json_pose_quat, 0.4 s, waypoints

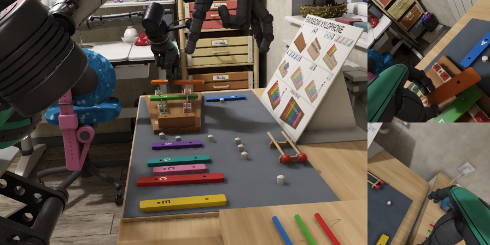R 531 -170 291, 0 0 -100, 100 0 0, 96, tips 15 -12 123, 24 105 124, 6 106 125, -10 40 67, -21 39 60. L 447 507 99, 1 -1 -100, -24 -97 1, 23, tips 15 -28 124, 24 -66 125, 7 -67 125, -10 -42 56, -22 -42 51. Camera 434 -939 403, 3 96 -29, 100 -4 -5
{"right": {"position": [0.531, -0.170, 0.291], "rotation": [0.000, -0.707, -0.707, 0.000], "gripper": 0.096, "thumb": [0.015, -0.012, 0.123], "index": [0.024, 0.105, 0.124], "middle": [0.006, 0.106, 0.125], "ring": [-0.010, 0.040, 0.067], "little": [-0.021, 0.039, 0.060]}, "left": {"position": [0.447, 0.507, 0.099], "rotation": [0.005, 0.993, -0.121, 0.005], "gripper": 0.023, "thumb": [0.015, -0.028, 0.124], "index": [0.024, -0.066, 0.125], "middle": [0.007, -0.067, 0.125], "ring": [-0.010, -0.042, 0.056], "little": [-0.022, -0.042, 0.051]}}

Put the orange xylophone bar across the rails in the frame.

{"right": {"position": [0.532, -0.170, 0.291], "middle": [0.005, 0.106, 0.125]}, "left": {"position": [0.432, 0.556, 0.080], "rotation": [0.003, 1.000, -0.010, 0.000], "gripper": 0.009, "thumb": [0.017, -0.042, 0.120], "index": [0.023, -0.059, 0.123], "middle": [0.006, -0.059, 0.123], "ring": [-0.010, -0.043, 0.056]}}
